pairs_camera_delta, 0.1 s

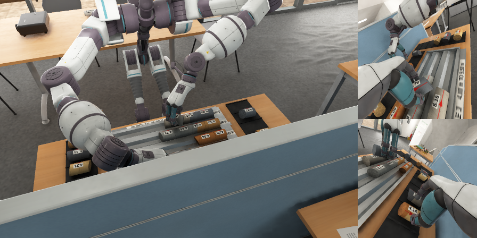R -78 203 914, 11 68 73, 94 -31 15, 48, tips 21 24 153, 30 93 155, 6 92 154. L -16 -11 1093, -4 76 64, 45 -56 70, 41, tips 22 -26 153, 29 -88 155, 6 -88 154. Base. Camera 873, -1 -71 -71

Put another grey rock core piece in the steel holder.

R: position x=-1 y=+0 z=+0 rotation rx=+0.0 ry=+0.1 rz=-0.1 grip=-1 thumb thumb_x=+0 thumb_y=+0 thumb_z=+0 middle middle_x=+0 middle_y=+0 middle_z=+0 | L: position x=-35 y=+13 z=-14 rotation rx=-0.2 ry=-9.9 rz=-9.9 grip=-14 thumb thumb_x=+3 thumb_y=-30 thumb_z=-8 index index_x=+1 index_y=+19 index_z=-5 middle middle_x=+0 middle_y=+11 middle_z=-3 | base forward=+0 left=+0 turn_left=+0.0
